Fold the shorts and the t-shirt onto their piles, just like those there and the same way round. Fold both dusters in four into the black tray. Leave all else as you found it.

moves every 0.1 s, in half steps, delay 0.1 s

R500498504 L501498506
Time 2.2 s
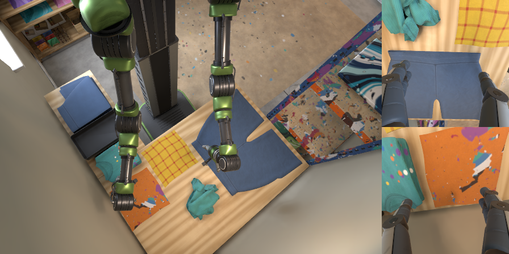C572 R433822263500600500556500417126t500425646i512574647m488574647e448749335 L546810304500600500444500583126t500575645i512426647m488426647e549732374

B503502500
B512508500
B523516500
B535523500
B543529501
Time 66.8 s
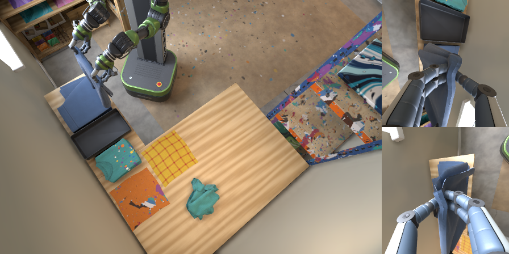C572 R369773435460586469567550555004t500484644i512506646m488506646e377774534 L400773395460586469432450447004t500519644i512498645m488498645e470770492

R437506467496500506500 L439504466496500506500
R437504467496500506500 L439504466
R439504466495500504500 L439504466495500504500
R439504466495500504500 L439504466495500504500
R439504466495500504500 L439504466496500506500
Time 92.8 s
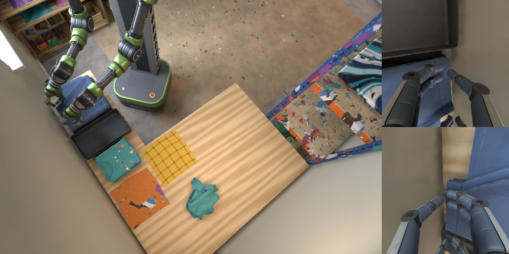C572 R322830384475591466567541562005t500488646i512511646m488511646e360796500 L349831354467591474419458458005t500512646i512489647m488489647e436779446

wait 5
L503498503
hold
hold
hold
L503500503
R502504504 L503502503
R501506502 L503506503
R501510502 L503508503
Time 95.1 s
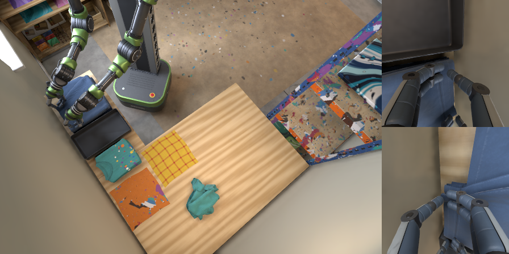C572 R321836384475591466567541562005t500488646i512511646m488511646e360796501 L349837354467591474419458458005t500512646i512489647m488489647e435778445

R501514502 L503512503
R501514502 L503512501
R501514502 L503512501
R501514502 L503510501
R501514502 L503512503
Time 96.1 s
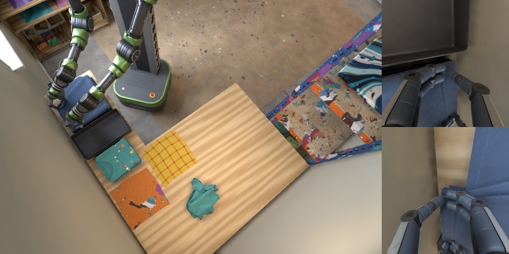C572 R321840384475591466567542562005t500488646i512510646m488509646e360796501 L349840353467591474419458459003t500512646i512491646m488491645e434777443

Ri500502501 Li500496501m500496502
hold
Rm500502502 L504500505
Rm500502501 Li500497501m500497501
Rm500502501
hold
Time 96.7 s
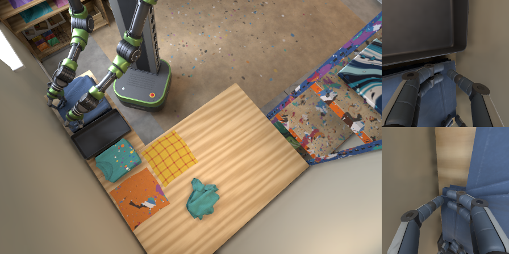C572 R321840384475591466567541562006t500488646i512511647m488511647e360796501 L349840353467591474419458458006t500512646i512489646m488490647e435777443

Ri500501500 Li500498501
R503496501 L504496505
R506484499 L505488506
R511468500 L506474508
R517450503 L508456514m500497501
R522438510i500499500m500500499 L514442518i500501500m500499500
R528434518 L523434522i500502499m500501499
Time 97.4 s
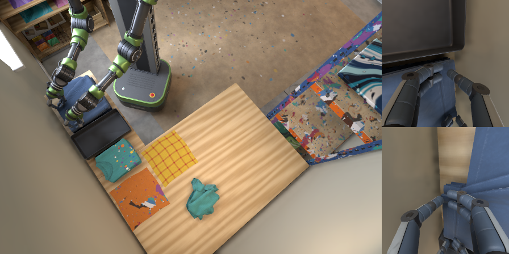C572 R322836384475591466567541562007t500488646i512512647m488512647e360796501 L350836354467591474419458458007t500512646i512487647m488487647e436779445

R532436527 L533436525m500502499
R536442536m500499500 L541442528
R537448545 L546450530
R539456553 L550456534m500501500
R540458555 L553458535
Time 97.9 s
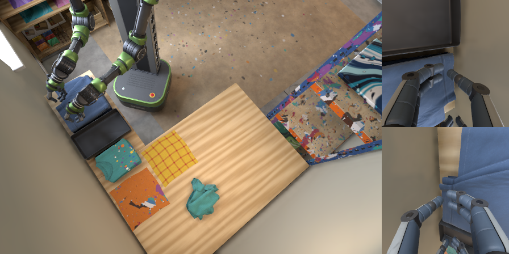C572 R328823390475591466567542562006t500488646i512511647m488511646e361796505 L356824359467591474419458459006t500512646i512489646m488488647e442784452

R539462557 L554460537
R537464554 L550464534
R532472547 L544472529
R524480535 L533480520
L519488513
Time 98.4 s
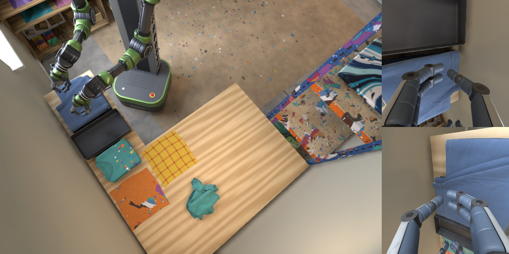C572 R335814401475591466567542562006t500488646i512511647m488511646e361796514 L366815366466591474419458459006t500512646i512489646m488489647e449789459

hold
L503500503
hold
hold
R503500503
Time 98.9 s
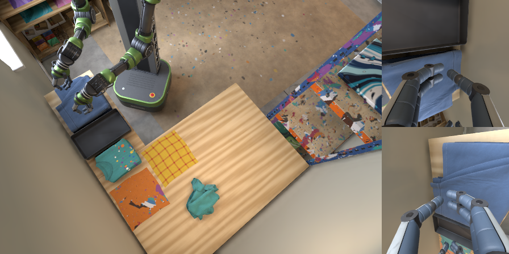C572 R337813403475591466567541562006t500488646i512511647m488511646e361796516 L368814367467591474419458458006t500512646i512489646m488489647e450790460

hold
hold
R505500502
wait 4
B502501502
B507503507
B515506514
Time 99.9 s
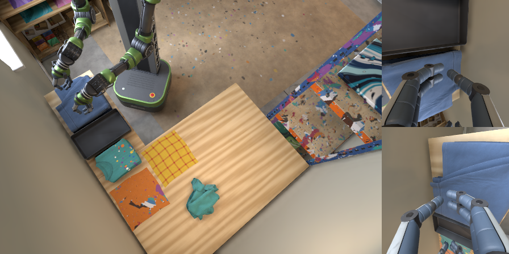C572 R338813402475591466567541562006t500488646i512511647m488511646e361796516 L369814367467591474419458458006t500512646i512489646m488489647e450790460

B522510520
L505504496500500500500 B528513526
B533516531
B539518537
B544520542
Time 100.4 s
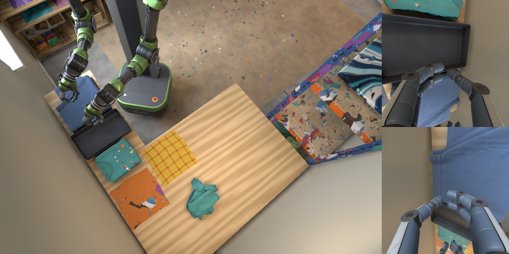C572 R351813381479591464561541568006t500488646i512511647m488511646e365796499 L386814349469591471423459451006t500512646i512489646m488489647e457790450

B548522546
R504502500 B552525550
B555527553
B558529556
B560530558
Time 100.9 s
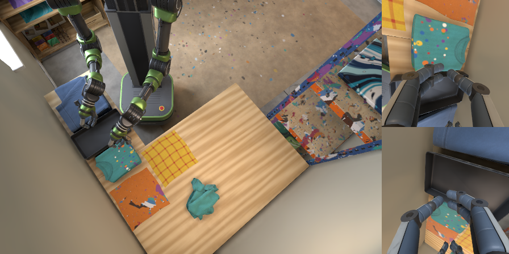C572 R384813344485591461548541577006t500488646i512511647m488511646e376796463 L423814317475591466433459439006t500512646i512489646m488489647e476790431

B562531559
B562531560
B561531559
B560530559
B560529558
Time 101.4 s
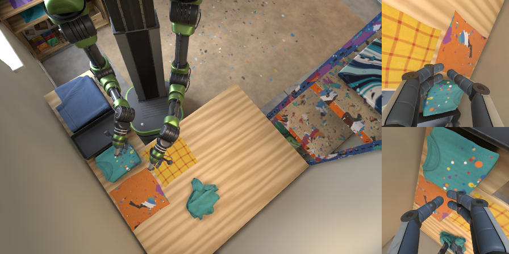C572 R432813307494591458531541586006t500488646i512511647m488511646e400796421 L475813290483591461447459426006t500512646i512489646m488489647e504790411

B558528556
B556527553
B552525550
B547522546
B542520541
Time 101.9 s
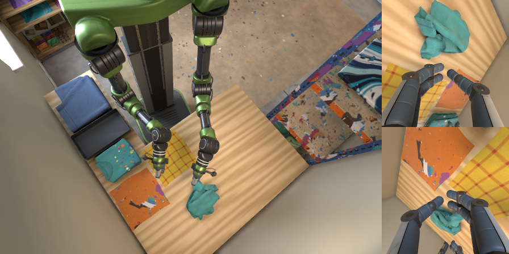C572 R482813282502591458514541590006t500488646i512511647m488511646e429796388 L528814274490591459462458417006t500512646i512489646m488489647e533790398

B537518536
B532515531
B526512525
B520509519
L497500503 B514506512
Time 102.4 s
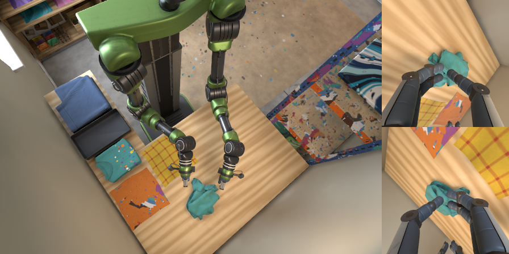C572 R513813273506591458504541591006t500488646i512511647m488511646e450796370 L560814270495591458472458414006t500512646i512489646m488489647e552790393

B507502506
hold
hold
hold
hold
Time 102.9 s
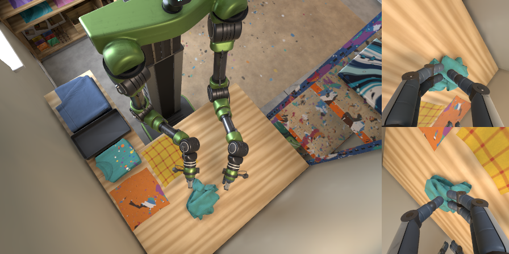C572 R517813272507591458502541591006t500488646i512511647m488511646e454796367 L564814269496591458473458413006t500512646i512489646m488489647e555790392

hold
R501502502500506496500t500494500i500506500m500506500 L503502501
R496502502501514488500t500486500i500514500m500514500
R491504500504524480500t500486500i500515500m500515500
R490506498506530475500i500511500m500511500
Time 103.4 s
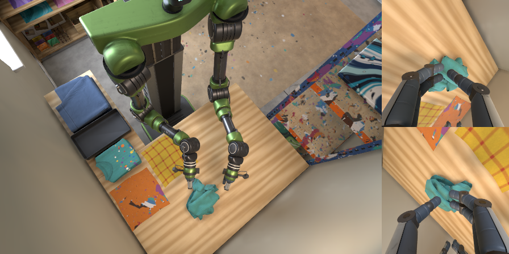C572 R517813272509591459508541591021t500480646i512518647m488518646e454796367 L564814269496591458473458413006t500512646i512489646m488489647e555790392

R492510497509534472500
R492510497508536470500
R494510496508538468500
R494510496508538468500
R492510497508538470500
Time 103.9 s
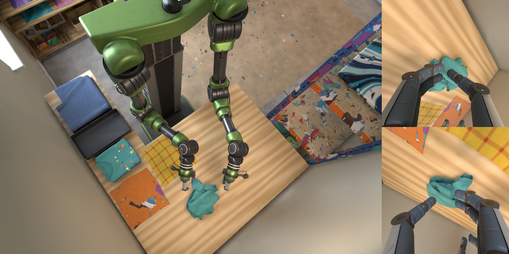C572 R515815271518590461538531587036t500473646i512526647m488526647e455796366 L564814269496591458473458413006t500512646i512489646m488489647e555790392

R492512497508538470500
R495512498508538470500
R496512500508536470500
R497512499508536470500
R496514500508536470500
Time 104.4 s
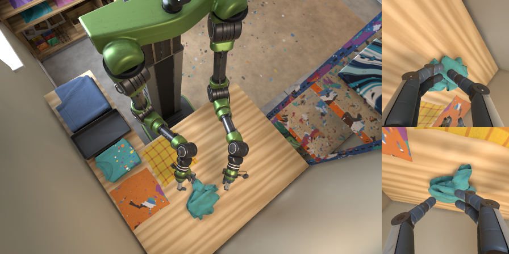C572 R514817269527587460565514574036t500473646i512526647m488526647e455796366 L564814269496591458473458413006t500512646i512489646m488489647e555790392

R497514499508538470500
R498514501508538470500
R500514500508536470500
R501514502513534470500
R500514500517532470500
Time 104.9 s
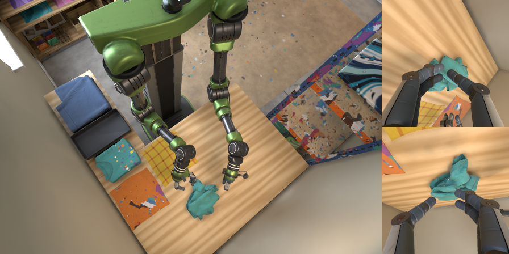C572 R514820269535583457584493554036t500473646i512526647m488526647e455796366 L564814269496591458473458413006t500512646i512489646m488489647e555790392

R502514499522532470500
R503516497524530470500
R505518496526530469500
R506518495526528469500
R508518494526528469500
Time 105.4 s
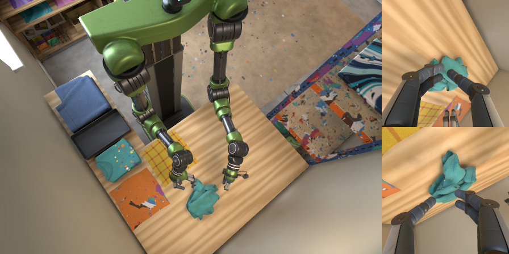C572 R514823268544581461589466531036t500473646i512526647m488526647e457796363 L564814269496591458473458413006t500512646i512489646m488489647e555790392

R508518494524528470500
R509518491524530470500
R509520491524530472500
R511522491526530471500
R511522491526528469500
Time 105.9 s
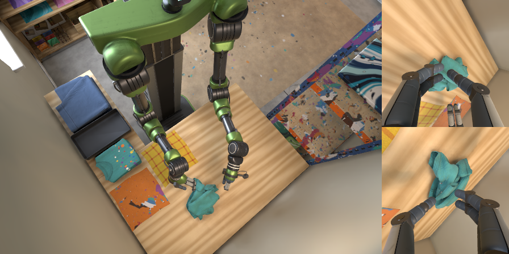C572 R516827266554576464583444504036t500473646i512526647m488526647e459796360 L564814269496591458473458413006t500512646i512489646m488489647e555790392

R513522490526528469500
R513522490526528469500
R514522492524528472500
R512520492522524475500
R511514495515520480500
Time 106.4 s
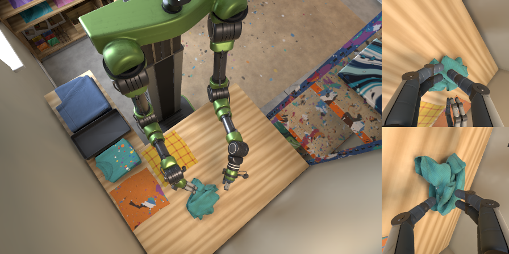C572 R519831263563570466566429477036t500473646i512526647m488526647e460796356 L564814269496591458473458413006t500512646i512489646m488489647e555790392

R507508497510512487500
hold
hold
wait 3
R507504501
R513510499
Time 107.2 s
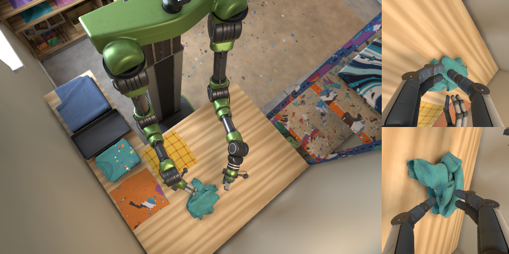C572 R520833262566567465559426468036t500473646i512526647m488526647e460796355 L564814269496591458473458413006t500512646i512489646m488489647e555790392

R520516495
R525522493
R531524491
R533524490
R526520490
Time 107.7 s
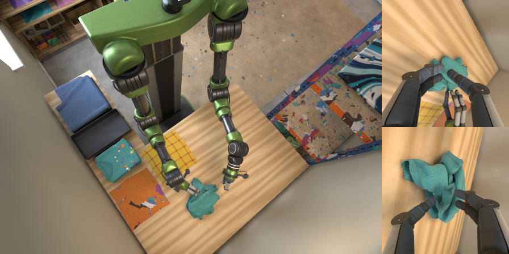C572 R524836261566567465559426468036t500473646i512526647m488526647e462795353 L564814269496591458473458413006t500512646i512489646m488489647e555790392

R519518494
R513510499
R507504501
hold
hold
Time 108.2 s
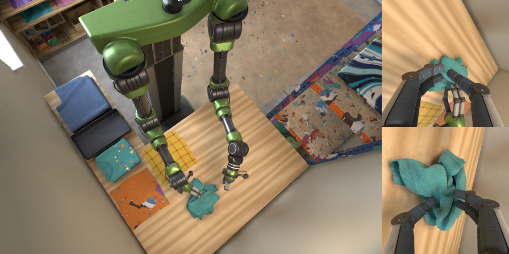C572 R528839259566567465559426468036t500473646i512526647m488526647e463795351 L564814269496591458473458413006t500512646i512489646m488489647e555790392

hold
hold
R501502502
hold
hold
R501500502
hold
hold
Rt500506500i500494500m500495500
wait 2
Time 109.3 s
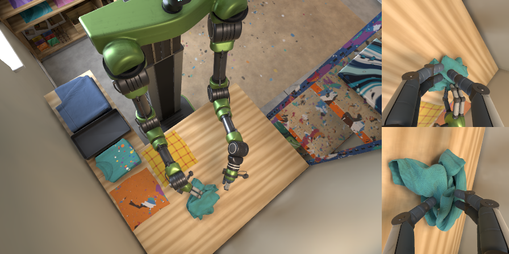C572 R528839259566567465559426468032t500475646i512524647m488524647e463795350 L564814269496591458473458413006t500512646i512489646m488489647e555790392

Rt500506500i500494500m500495500
Rt500506500i500494500m500495500
Rt500506500m500495500
Rt500506500i500494500m500495500
Rt500506500i500494500m500495500
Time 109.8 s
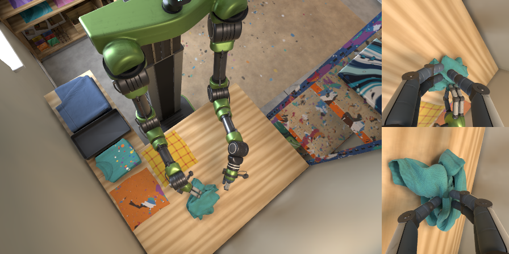C572 R528839259566567465559426468016t500484646i512516647m488517647e463795350 L564814269496591458473458413006t500512646i512489646m488489647e555790392

Rt500506500i500494500m500495500
Rt500506500i500494500m500495500
Rt500506499i500494499m500495500
Rt500507499i500493499m500495500
Rt500507499i500493499m500494500
Rt500502499i500492499m500493499
Ri500497499m500492499
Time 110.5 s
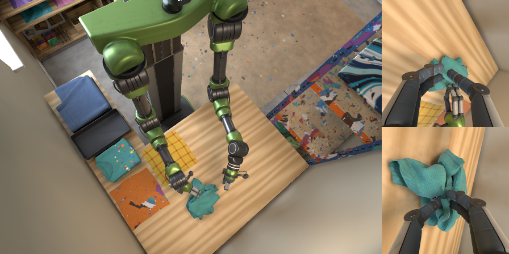C572 R528839259566567465559426468004t500490647i512510648m488512648e463795350 L564814269496591458473458413006t500512646i512489646m488489647e555790392

Ri500497498m500491498
Rt500504498m500491498
Rt500505498i500495498m500496498
Rt500514494i500488495m500490495
Rt500524488i500480491m500483491
Rt500530482i500476487m500477487
Rt500529483i500476488
hold
Rm500477488
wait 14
R501498502 L502498504
R501488502e499488494 L502490504e496486491
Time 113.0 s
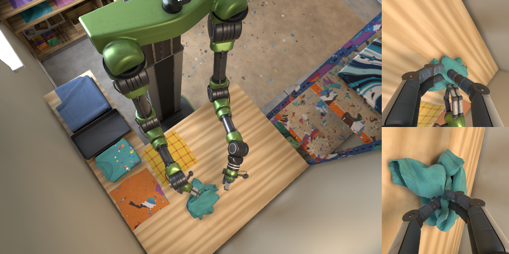C572 R528839259566567465559426468001t500489646i512508647m488508648e463795350 L564814269496591458473458413006t500512646i512489646m488489647e555790392

R501476502e499474494 L502476504e496472491
R501460502e499458494 L502460504e498456490
R502448504e499450494 L502448504e497446488
R502434504e499446494 L502436504e496442486
R502436504e499446494 L502438504e496442486
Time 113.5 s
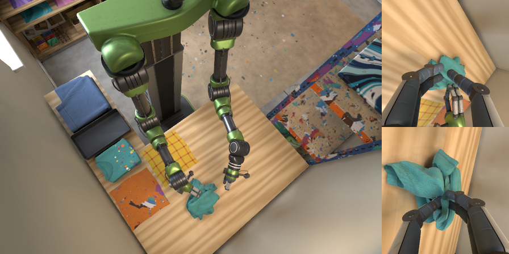C572 R528833258566567465559426468001t500489646i512508647m488508648e463790350 L564808269496591458473458413006t500512646i512489646m488489647e555784392

R502442504e499446494 L502442504e497442488
R501448502e499446494 L502448504e497442488
R501446502e498446495 L502448504e497442488
R501448502e498446495 L502450504e495442489
R500448504e498446496 L502448504e495442489
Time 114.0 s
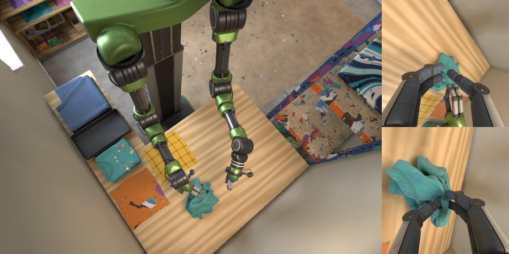C572 R528821259566567465559426468001t500489646i512508647m488508648e464778350 L564795269496591458473458413006t500512646i512489646m488489647e555773392

R500448504e498446496 L502448504e495442489
R502448504e498446495 L501448502e497442488
R501448502e499446494 L501450502e497442488
R501448502e499446494 L501448502e497442488
R501448502e499446494 L500450504e495442489
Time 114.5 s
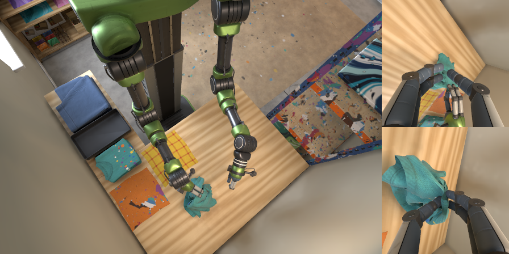C572 R528810259566567465559426468001t500489646i512508647m488508648e464767350 L564784269496591458473458413006t500512646i512489646m488489647e555762392

R502448504e499446494 L500448504e495442489
R502448504e499446494 L500450504e495442489
R502454504e498446496 L502454504e495442489
R502466504e498452496 L502466504e496450491
R502482504
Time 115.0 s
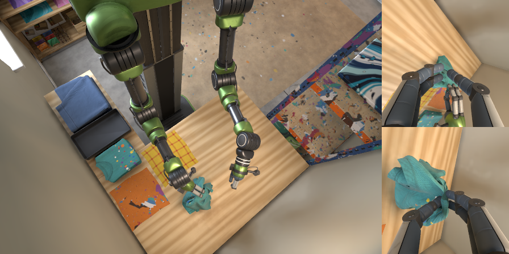C572 R528799258566567465559426468001t500489646i512508647m488508648e464756350 L564773269496591458473458413006t500512646i512489646m488489647e555751392

L502494504
hold
hold
hold
hold
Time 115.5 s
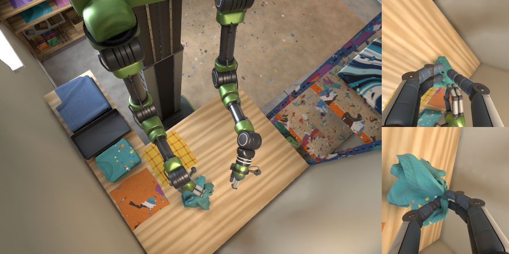C572 R528797259566567465559426468001t500489646i512508647m488508648e464752350 L564771269496591458473458413006t500512646i512489646m488489647e555747392

hold
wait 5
R502498504 L504500505t500501500i500499500m500499500
R501490502497500499500 L514500516t500509500i500491500m500491500
R503478501497500497500 L526500530497500499500t500518500i500483500m500483500
R504464500495502494500 L544502548497500497500t500521500i500480500m500479500
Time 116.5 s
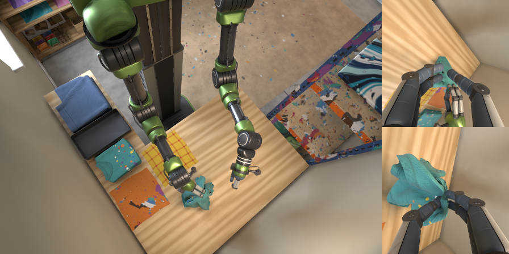C572 R528796258566567465559426468001t500489646i512508647m488508648e464752350 L564771269496591458473458413009t500513646i512487646m488487647e555747393

R509450500494504492500 L557502564496500495500
R512442501493506490500 L567504575496500495500i500491500m500491500
R514438502493506490500 L568504579494500496500
R516438506492506488500 L568506579
R517438508492506488500 L566506580494500496500
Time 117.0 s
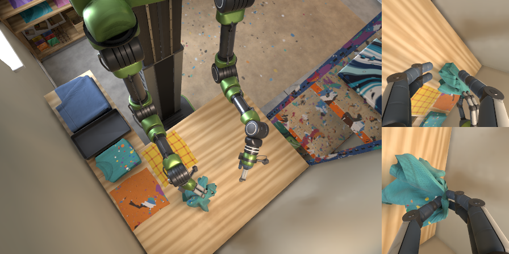C572 R529786258568562461554421470001t500489646i512508648m488508648e463753351 L576771282498589455472456414050t500534646i512468647m488467647e556751403

R517436510492506488500 L565506581496500495500
R518434512492506488500 L564506583496500495500
R522432514492506488500 L562506584496500495500
R523432516492506486500 L560506585494500496500
R526428519492506486500 L558508586493500494500
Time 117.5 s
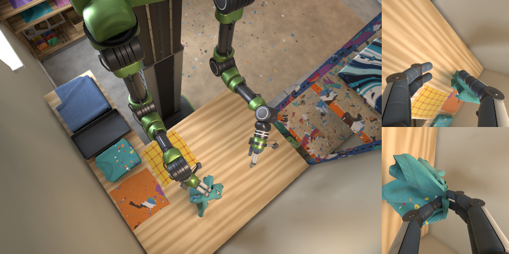C572 R533772259571554454546416472001t500489646i512508648m488508648e463753353 L589772298500588452471454416050t500534646i512467647m488467647e555753414

R527426521491506484500 L554508587493500494500
R530422522489506485500 L552508591493502494500
R530420524489506485500 L550508592493502494500
R535418528489506485500 L546510593491502500500
R537416534489506485500 L542512593490502502500
